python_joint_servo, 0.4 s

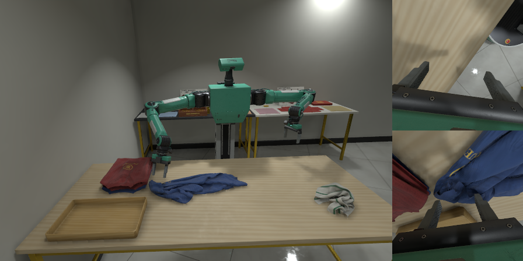R joints 85 65 -104 88 -112 58 -128, 654 -521 102, 33 -18 -93, 35 94 -6, 66. L joints 83 91 -92 133 84 -83 -27, 368 417 185, 0 -1 -100, -94 -35 0, 110. Torso joints 680. Base. Camera 1772 -289 797, -94 1 -35, 2 100 -3
right.servo_j([1.479, 1.140, -1.818, 1.542, -1.960, 1.021, -2.227])
right.gripper.move(0.066)
left.servo_j([1.455, 1.597, -1.607, 2.328, 1.469, -1.452, -0.473])
left.gripper.move(0.110)
torso.move(0.680)
base.move(0.000, 0.000, 0.000)

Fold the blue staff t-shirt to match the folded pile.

right.servo_j([1.480, 1.134, -1.814, 1.537, -1.949, 1.028, -2.224])
left.servo_j([1.455, 1.585, -1.606, 2.326, 1.471, -1.455, -0.472])
left.gripper.move(0.070)
